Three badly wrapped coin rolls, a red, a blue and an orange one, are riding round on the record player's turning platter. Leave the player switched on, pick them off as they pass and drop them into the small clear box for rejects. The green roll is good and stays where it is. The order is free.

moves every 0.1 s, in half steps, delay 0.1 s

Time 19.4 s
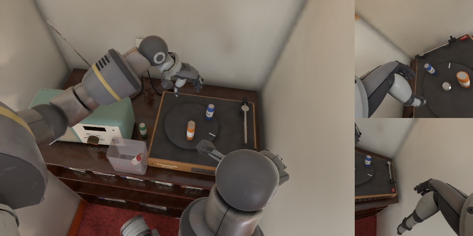C556 R540613289500600500581500559080t513490603i518589604m503590605r489590602l476588586e501625222 L510637367500600500407500464053t513494605i518428605m503427605r489427602l477425592e425612318

hold
hold
hold
hold
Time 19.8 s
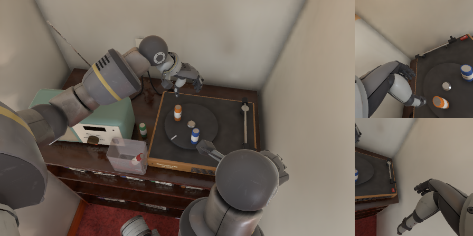C556 R540613289500600500581500559080t513490603i518589604m503590605r489590602l476588586e501625222 L510637367500600500407500464053t513494605i518428605m503427605r489427602l477425592e425612318

hold
hold
hold
hold
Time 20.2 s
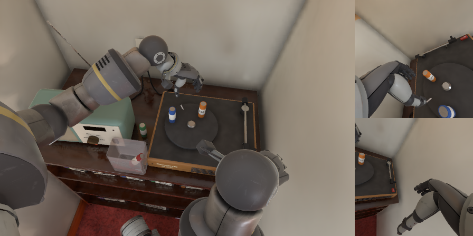C556 R540613289500600500581500559080t513490603i518589604m503590605r489590602l476588586e501625222 L510637367500600500407500464053t513494605i518428605m503427605r489427602l477425592e425612318

hold
hold
hold
hold
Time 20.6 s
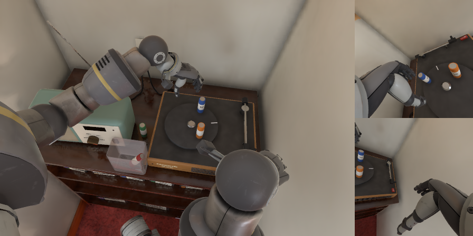C556 R540613289500600500581500559080t513490603i518589604m503590605r489590602l476588586e501625222 L510637367500600500407500464053t513494605i518428605m503427605r489427602l477425592e425612318

hold
hold
hold
hold
